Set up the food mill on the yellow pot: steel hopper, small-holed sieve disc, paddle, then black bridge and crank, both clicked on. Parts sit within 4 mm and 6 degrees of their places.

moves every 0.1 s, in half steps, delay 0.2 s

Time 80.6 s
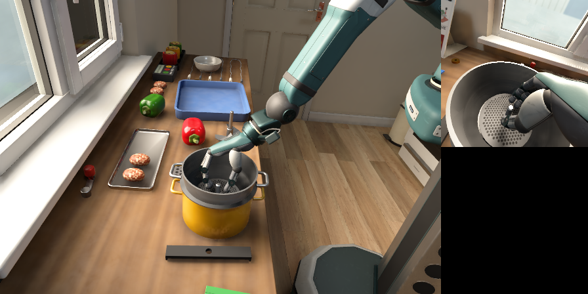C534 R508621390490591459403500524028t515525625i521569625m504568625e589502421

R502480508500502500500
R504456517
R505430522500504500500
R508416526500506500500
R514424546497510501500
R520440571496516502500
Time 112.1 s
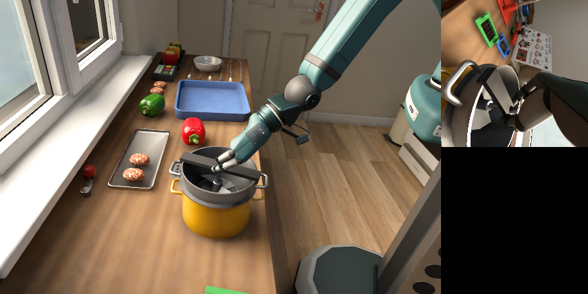C534 R508604389444577531451500413013t516527624i515566625m507545563e598490417

Rt500497500i500503500
Rt500495500i500505500
Rt500489500i500510500m500499505
Rt500491500i500508500m500499506
Rt499495500m500500506
Rm500500506
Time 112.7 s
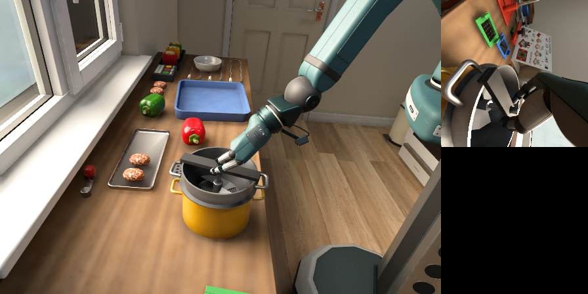C534 R508605389444577531451499413022t516521624i515572625m507544564e598491417

Rm500500505
Rm500500504
hold
hold
R507480497
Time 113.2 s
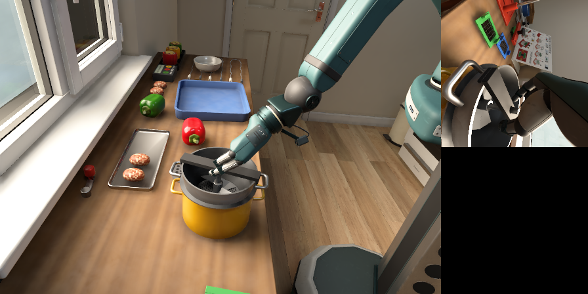C534 R508605389444577531451499413030t515516624i515577625m507544573e598491417

R513458494500498500500
R512438496
R508432498
R503444499
R500464500
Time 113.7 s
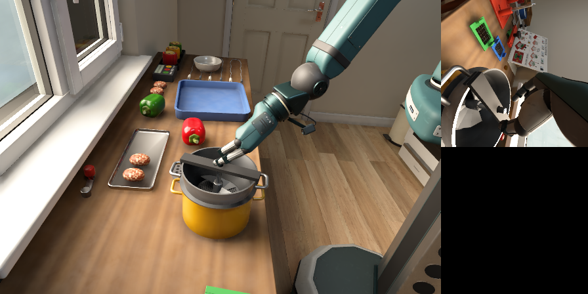C534 R510595388443576530452499412030t515516624i515577625m507544574e602485418

R498482499
hold
hold
hold
B504500504
B514500516
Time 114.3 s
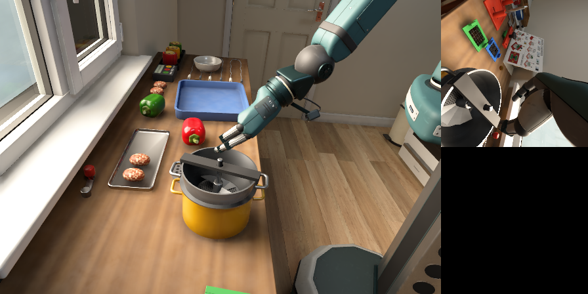C534 R510588388443577530452499412030t515516624i515578625m507544574e607481420

B529501532
R496502500 B543502548
B553503558
R498502499 B558503563
B559503564
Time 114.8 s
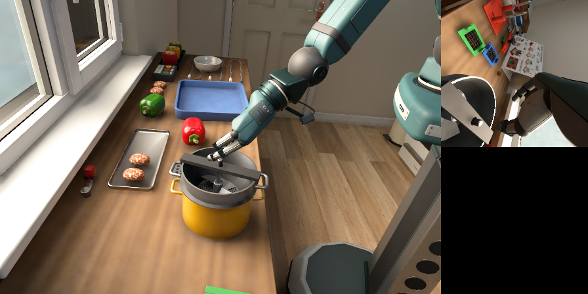C534 R505588377441577525460499408030t515516624i515577625m507544574e598481418

B555503561
B546503552
B535502539
B519501520
R502498504
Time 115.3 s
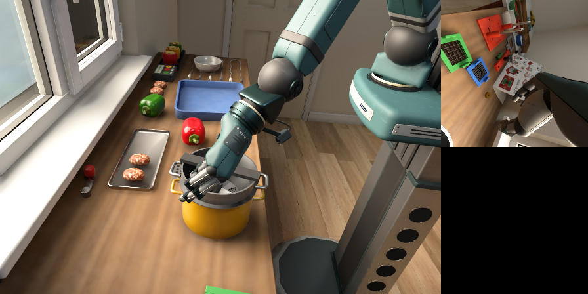C534 R494588349437577511482499402030t515516624i515578625m507544574e576481410

R502496504
hold
hold
hold
hold
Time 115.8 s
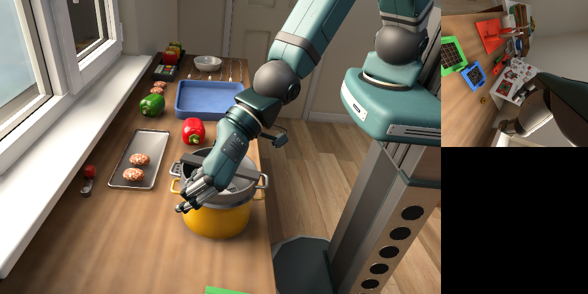C534 R493588345436577509485499401030t515516624i515578625m507544574e572481408

hold
hold
hold
R485504512500504500500t500505500i500496500
R465510526500506500500
